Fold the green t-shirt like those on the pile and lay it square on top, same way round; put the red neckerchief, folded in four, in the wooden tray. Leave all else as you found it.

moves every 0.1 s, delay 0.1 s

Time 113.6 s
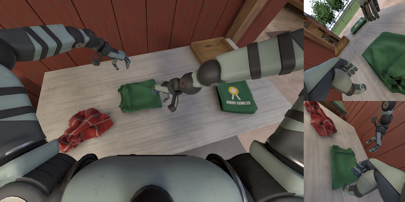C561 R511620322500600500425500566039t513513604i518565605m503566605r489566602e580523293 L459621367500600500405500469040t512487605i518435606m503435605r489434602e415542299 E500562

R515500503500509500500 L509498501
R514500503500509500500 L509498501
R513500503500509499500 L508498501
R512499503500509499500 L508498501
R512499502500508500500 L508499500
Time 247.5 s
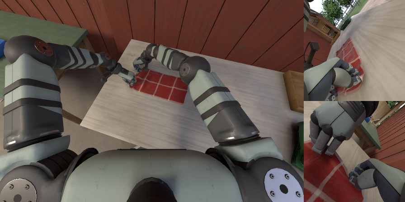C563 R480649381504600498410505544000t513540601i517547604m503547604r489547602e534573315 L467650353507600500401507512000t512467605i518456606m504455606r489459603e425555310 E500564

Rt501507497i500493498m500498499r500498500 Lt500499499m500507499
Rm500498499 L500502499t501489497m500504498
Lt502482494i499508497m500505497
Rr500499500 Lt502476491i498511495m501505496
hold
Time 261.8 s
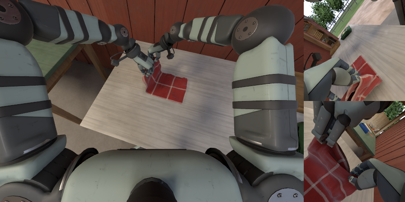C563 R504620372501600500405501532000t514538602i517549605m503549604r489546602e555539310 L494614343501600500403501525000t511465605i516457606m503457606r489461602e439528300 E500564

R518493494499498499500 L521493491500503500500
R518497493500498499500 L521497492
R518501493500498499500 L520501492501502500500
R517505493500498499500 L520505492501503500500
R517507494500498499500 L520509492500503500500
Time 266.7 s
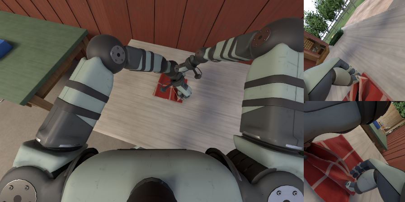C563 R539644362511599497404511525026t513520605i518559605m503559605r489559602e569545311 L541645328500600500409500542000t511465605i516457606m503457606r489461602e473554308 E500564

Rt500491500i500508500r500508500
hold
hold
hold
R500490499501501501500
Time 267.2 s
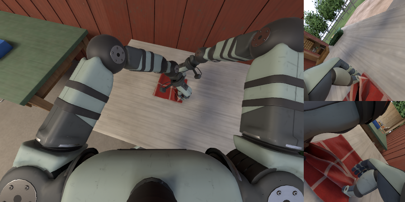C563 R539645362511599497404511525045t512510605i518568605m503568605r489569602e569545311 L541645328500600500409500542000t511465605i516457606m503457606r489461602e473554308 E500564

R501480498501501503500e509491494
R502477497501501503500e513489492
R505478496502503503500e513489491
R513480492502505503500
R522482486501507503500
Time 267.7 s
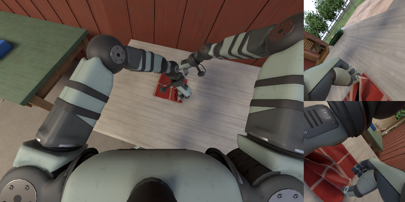C563 R540636362506600499404506528046t512510605i518568605m503568605r489569602e574539307 L540645328500600500409500542000t511465605i516457606m503457606r489461602e473554309 E500564

R530484481501508503500
R536487478501509503500
R536490477501510503500
R533493477500511502500 L500499499
R531495477500511500500 L502500499500499498500t503486495i501507497m500503498r500497500
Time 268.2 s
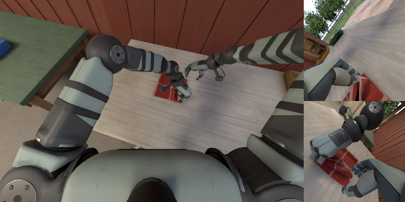C563 R557628352500600501410499543046t512510605i518568605m503568605r489569602e587530295 L540645328500600500409500542000t511465605i516457606m503457606r489461602e473554309 E500564

R529495476500511499500 L504501498499497496500t502493497i501504498m500502498
R527495476500511500500 L505500497498496495500t501502499i501497499m500497499r500493500
R525497476499511500500 L507500497498496494500t501500499i500500499m500500499r500496500
R523498477499510500500 L508500498498495493500t501503500i500496500m500497500r500494500
R521498479500509500500 L508500500497494493500r500497500
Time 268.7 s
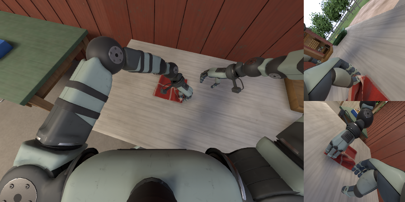C563 R573626340499600501421499561046t512510605i518568605m503568605r489569602e596524282 L544646327507600498407507537000t512466604i517455605m503455605r489456602e471556310 E500564

R517498481500508499500 L508499502498493493500t501507500i501494500m500495500r500494500
R513499484500506499500 L507499504498493493500t501508500i500493500m500493500r500492500
R507499491500503500500 L504498508498493494500t500510500i500491500m500490500r500490500
L501499512499493495500t500511500i500489500m500489500r500489500
L499499515499493496500t500511500i500489500m500488500r500488500
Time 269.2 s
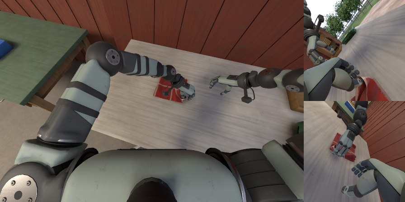C563 R582626332499600501429499570046t512510605i518568605m503568605r489569602e600522274 L548645330520598495405520525014t513474605i518447605m503448605r489447602e467561312 E500564

L499498516499493496500t500510500i500490500m500490500r500490500
R499499498 L499498516499493495500i500494500
R499499498 L499498515500494495500
L500498516500494495500
L501498516500493495500
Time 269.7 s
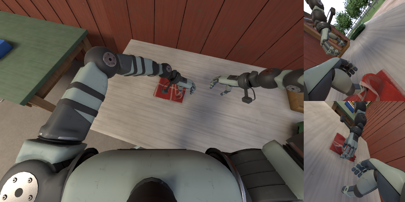C563 R582626331499600501429499570046t512510605i518568605m503568605r489569602e600522274 L548645339528596497405528512039t513487605i518435605m503434605r489434602e464566313 E500564

L502499516500493496500
L502498516500493497500
L503498514500494498500
L503498514500495498500
L504499514500495497500
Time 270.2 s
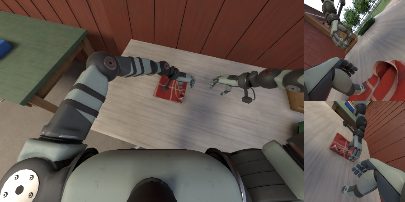C563 R582626332499600501429499570046t512510605i518568605m503568605r489569602e600522274 L550644348535594501406535500040t513487605i518434605m503434605r489434602e463571314 E500564

L504499515500496497500
L504499514500497498500
L504498511500497498500
L503498506
hold
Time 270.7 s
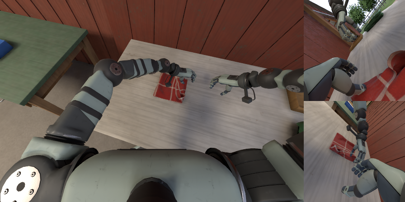C563 R582626332499600501429499570046t512510605i518568605m503568605r489569602e600522274 L552644357538592503408539493040t513487605i518434605m503434605r489434602e466577313 E500564

hold
hold
L497490498500498502500t500498500r500503500
L496480497500496505500t500493499i500503500m500502500r500506500
L494476496500494507500t500498500i500501500m500501500r500501500
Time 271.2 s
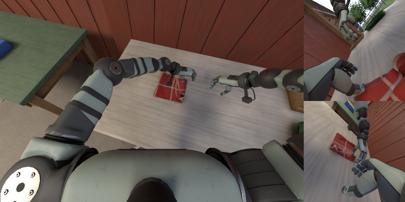C563 R582626331499600501429499570046t512510605i518568605m503568605r489569602e600522274 L552642357537593503407537491039t513486605i518434605m503434605r489435602e466575313 E500564

L492478495500493507500t500496500i500502500r500502500
L489481495499491505500t500502500m500501500r500498500
L486485495498488504500e488476499
L481487496498487504500
L477487496499487504500
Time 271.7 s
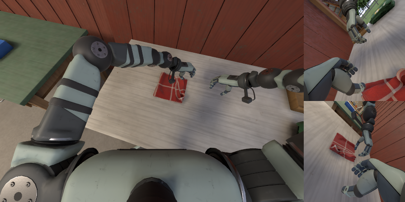C563 R582626332499600501429499570046t512510605i518568605m503568605r489569602e600522274 L547632355526596507407526474035t513484604i518437605m503436605r489436602e461557313 E500564

L474487496498486504500
L471488495498485504500
L468490496498484504500
L465491497498484504500
L465492497498484504500
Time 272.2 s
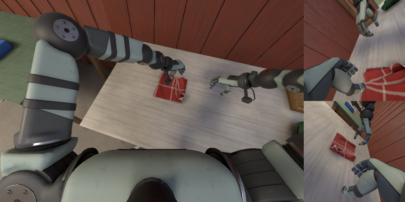C563 R582626332499600501429499570046t512510605i518568605m503568605r489569602e600522274 L531626353516598509417518448036t512485604i518437605m503436605r489436602e453543309 E500564

L466493497497483505500
L468494498497483504500
L470495499498483503500
L471496499498483502500
L472496499498483501500
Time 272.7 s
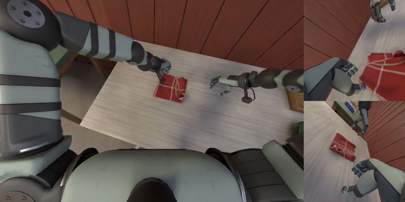C563 R582626332499600501429499570046t512510605i518568605m503568605r489569602e600522274 L513623352507599508437510423036t512485604i518437605m503436605r489436602e446533304 E500564

L472497499498483501500
L473497499498483501500
L474498499498484501500e494496496
L475498500498484501500
L476498500498485501500
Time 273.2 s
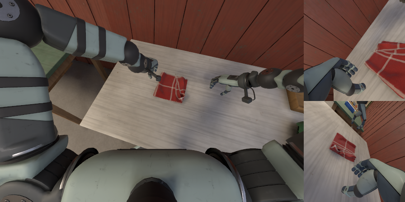C563 R582626332499600501429499570046t512510605i518568605m503568605r489569602e600522274 L499622352503600505464506407036t512485604i518437605m503436605r489436602e443528301 E500564

L478497500498486501500
L479498500498486500500
L481499500499487500500
L483499501499488501500
L484499501499490501500
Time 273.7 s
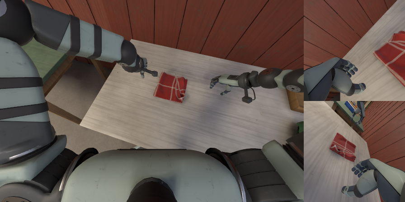C563 R582626332499600501429499570046t512510605i518568605m503568605r489569602e600522274 L488621352501600502489503401036t512485604i518437605m503436605r489436602e442526299 E500564

L486499500499491500500
L488499500499492500500
hold
L498500499
hold
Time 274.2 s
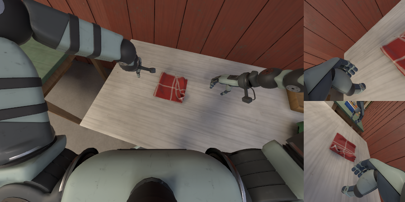C563 R582626332499600501429499570046t512510605i518568605m503568605r489569602e600522274 L483621352501600501502501400036t512485604i518437605m503436605r489436602e442525298 E500564

hold
L499499499 B500499501
B497492505
B493480513
B489466522
B487456528
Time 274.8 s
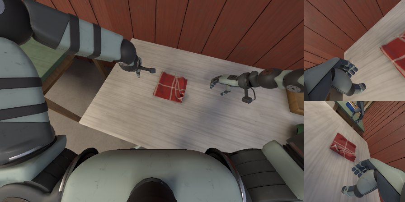C563 R583626331500600501429500570046t512510605i518568605m503568605r489569602e602522273 L483621352501600501502501400036t512485604i518437605m503436605r489436602e444525298 E500564

B485451531
B485450532
B486455529
B489464523
B492477515
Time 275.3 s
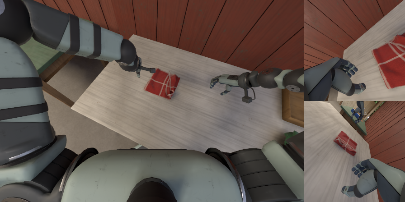C563 R582626332499600501429499570046t512510605i518568605m503568605r489569602e597522274 L482621352500600501502501400036t512485604i518437605m503436605r489436602e439525300 E500564

B497491507
hold
hold
hold
hold
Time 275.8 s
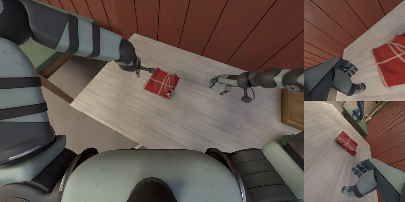C563 R582626332500600500429500570046t512510605i518568605m503568605r489569602e601522274 L482621352501600501502501400036t512485604i518437605m503436605r489436602e442525298 E500564

hold
hold
hold
hold
hold
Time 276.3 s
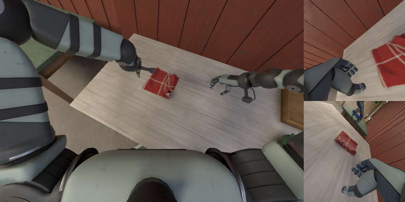C563 R582626332499600501429499570046t512510605i518568605m503568605r489569602e600522274 L482621352501600501502501400036t512485604i518437605m503436605r489436602e442525298 E500564

R494499503500499500500t500503500i500498500m500498500r500498500 L500500498500498500500
R489499508500498500500t500505500i500495500m500495500r500495500 L502500498500496500500
R485500511500497500500t500506500i500497500m500498500 L502501499501495499500
R483500513500497501500t500501500i500499500m500499500r500499500 L501502499501495499500
R481499514500496501500t500501500i500499500m500499500r500499500 L501502498500494499500
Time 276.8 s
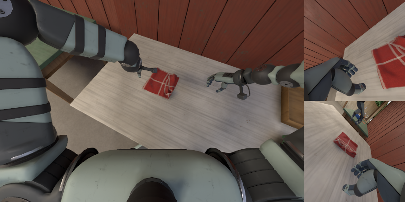C563 R577626336499600500427499568038t512515605i518565605m503565605r489565602e598523277 L483621352501600501508501400036t512485604i518437605m503436605r489436602e444526299 E500564

R480499514499496500500t501507499i500495500m500497500 L502501498500494499500
R479499515499496500500t500501500i500499500m500498500 L502502498501493500500
R478499516500496501500 L502503498501492499500
R477499517500495501500i500501500 L502503498500492499500
R476500518500495501500 L502503498500492499500
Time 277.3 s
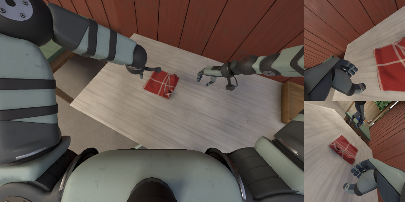C563 R566626344498600499422499562034t513516605i518564605m503563605r489564602e593525285 L485623352502600502521502402036t512485604i518437605m503436605r489436602e449527300 E500564

R475500519500495500500 L502504498500492499500
R474500519500495500500 L503504498501492499500
R474500519499495501500 L503504498501492499500
R474500519499495501500 L502505498500491499500
R473500519500494501500 L502506498500491499500
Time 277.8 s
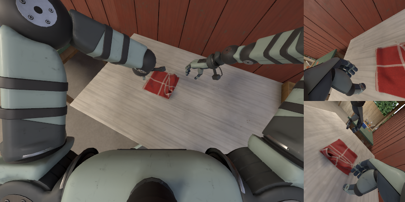C563 R551627356497600497415499553035t513515605i518563605m503563605r489564602e584530297 L487626351504600503538501407036t512485604i518437605m503436605r489436602e457530301 E500564

R473500519500494501500 L502505499501491499500
R473500519500495501500 L502505499501491499500
R472500519500495500500 L503506498500491499500
R471502519499494500500 L503506498500491499500
R470503518499494501500 L502505499501492499500
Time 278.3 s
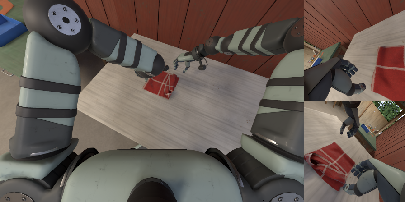C563 R537627366496600496410499545035t513515605i518563605m503563605r489564602e577536304 L488629351504600504552501415036t512485604i518437605m503436605r489436602e462533302 E500564

R470504516500495501500 L502506499501492500500
R470505515500495500500 L502506499501492500500
R470507514499494500500 L502506498501493499500
R472508512499494500500 L502507498500493499500
R474508510500495501500 L502508499500493499500
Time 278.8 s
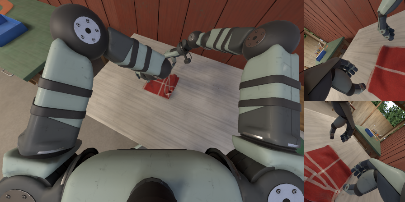C563 R521631375496600493406499534035t513515605i518563605m503563605r489564602e566547312 L490632351505600506564502423036t512485604i518437605m503436605r489436602e468537303 E500564

R476508509500496501500 L501509499501493499500
R480509507500496500500 L501508499501494499500
R483509506500496500500 L501509499500495500500
R485512504500497500500 L500511500500496500500
R487514503500498500500 L500512500500497500500
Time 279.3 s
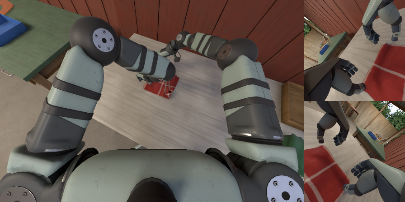C563 R510636379496600492404498527035t513515605i518563605m503563605r489564602e558560316 L491638351505600507572502431036t512485604i518437605m503436605r489436602e472542305 E500564

R489515502501498500500 L500512499
R491514500 L500511499501499500500
R495508499500499500500 L499507499
L499502498500499500500
hold
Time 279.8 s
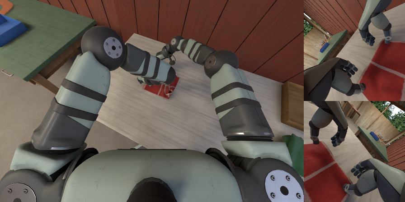C563 R505643381496600492403498524035t513515605i518563605m503563605r489564602e553570317 L491643351504600508574502433036t512485604i518437605m503436605r489436602e474547306 E500564

hold
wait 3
R500499497
hold
hold
hold
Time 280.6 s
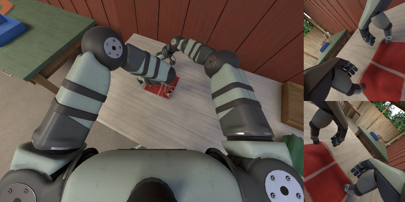C563 R506643380496600492403498524035t513515605i518563605m503563605r489564602e553570317 L491643351504600508575502434036t512485604i518437605m503436605r489436602e475548306 E500564

R500501498t500498500i500502500m500502500r500502500 L500501500t500502500i500498500m500498500r500498500
R500503498 L500503500
R500505498501500500500t500498500i500502500m500502500 L499505499
R499506498501500499500 L499506499
R499506498501500499500 L499506499499501500500
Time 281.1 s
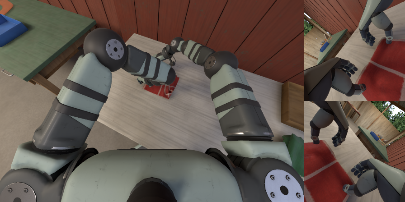C563 R506645380496600492403498524039t512514605i518565605m503565605r489566602e553571317 L491645351504600508575502434039t512487604i518435605m503434605r489434602e475549306 E500564

R499505498 L499506499
R500505498 L499506500
R500504498 L500504500500500501500
R499501499501500499500 L500502499
hold
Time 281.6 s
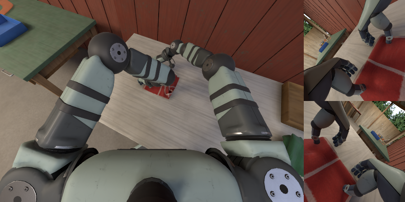C563 R506648380497600493403499524039t512513605i518565605m503566605r489566602e553573317 L491648352503600506574502433040t512487604i518435605m503434605r489434602e476551307 E500564

hold
R500499498 L499499499
hold
R500500498 L499500499
R500501498 L499501499
R500501498 L499502499
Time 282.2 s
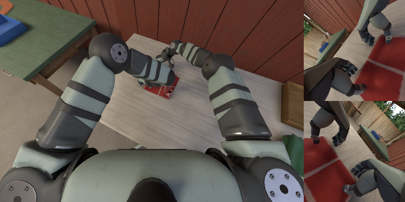C563 R506648381498600494403499524039t512513605i518565605m503566605r489566602e552573317 L491648352503600506574502433040t512487604i518435605m503434605r489434602e476552307 E500564

R499501497 L500502499
R499501497 L500501499
R499502498 L499501499
R500502498 L499502499
Rt500502500i500498500m500498500r500498500 L500502500t500498500i500501500m500502500r500502500
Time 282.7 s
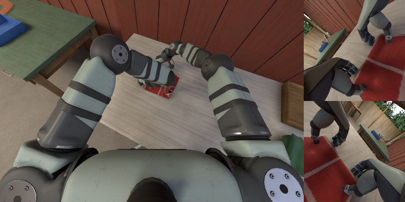C563 R506649381498600494403499524040t512513605i518565605m503566605r489566602e552574317 L491650352503600506574502433040t512487604i518435605m503434605r489434602e476553307 E500564

Rt501505500r500495500 L500502499t500497500m500501500r500505500
R501502497t501502500r500498500 L501502498t501492500i500504500m500502500r500506500
R502502497r500497500 L501502498t501498500i500502500m500502500r500502500
R502502497t501506499i500497499m500498499r500495500 L501502498t501498500m500501500r500503500
R502502498t502512498i500493499m500496499 L501501498t501492499i500504500m500503500r500503500
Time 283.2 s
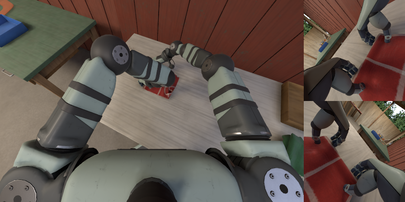C563 R506649381498600494403500524035t512516604i518564605m503564605r489563603e552574318 L492650352504600506574502433034t512483604i518437605m503436605r489439602e476553307 E500564

R502502498t502517496i500490498m500494498 L501501497t501486497i500508499m500504499
R502501497m500495499r500498500 L501501497t502484497i500509499m500506499r500503500
R502501497t501511497i500493499m500495499r500497500 L501501498t501487497i500508498m500506499r500503500
Rt501507498i500495499m500496500r500496500 L501501498t501491498i500506498m500505499r500504500
R502500497t500505499i500495499m500496500r500496500 L501500497t500494499i500506499m500505500r500505500
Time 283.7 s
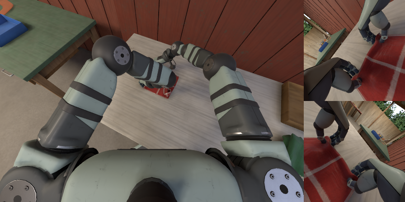C563 R507649380498600494403499524012t514532601i518554604m503558604r489557603e553573317 L493650351503600506574502433012t514469601i518445604m503442604r489443602e477553307 E500564

Ri500496499m500497500r500496500 L502500496
R503501498t500504500i500496500m500497500r500497500 L502501497t500496499i500505500m500504500r500503500
R503501498i500496500m500497500r500497500 L501501497t500496499i499505499m500504499r500504500
R503501498t500504499i500496499m500497500r500497500 L501502497t500495499i499505499m500505500
R503501498t500504499i499495499m500496500r500497500 L502502497m500504499r500503500
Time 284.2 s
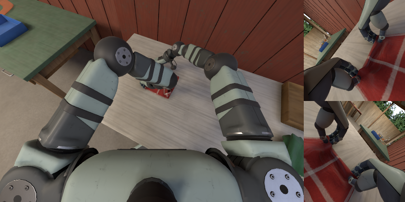C563 R509649380498600494403499524002t514537601i518550604m503553604r489552602e554573318 L494650350503600507574502433003t514464601i518450604m503447604r489448602e478553307 E500564

R503501498t500504499i499494499r500497500 Lt500495498i500505498m501504499r500503500
R503502498 L502502497t500494498i500506498m501505499
R503502498t500506498i500494498m500497499r500497500 L502502496
Ri500493498m500497500
Li500506498r500502499
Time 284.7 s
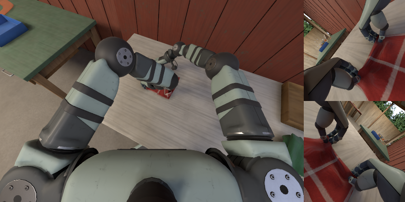C563 R510649380498600494403499524000t514537601i517549604m503550604r489548603e555572318 L495650350503600507574502433001t515463601i517451604m504448605r489452603e479553306 E500564

Rm500497500 Li500507498m500505498
Rt500507497m500496499r500499500 L500502498t500494497
hold
Ri500493497r500499500
Rt501508497 Lt500493498
Lm500505499
hold
Lt499492497i499507498r501501500
R501501498r500499500 Lm500506498
Lr500501500
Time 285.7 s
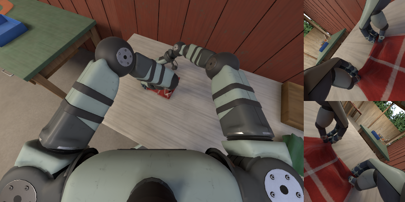C563 R510649380498600494403499524000t514537601i518549604m503549604r489546603e555572318 L495650349503600507574502433000t515463602i518451604m504449605r489454602e479553306 E500564

Lt500492497i500508497r500501500
hold
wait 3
R501497499 L500498498
R501492499 L501493498
R500487498 L500488498r500501500
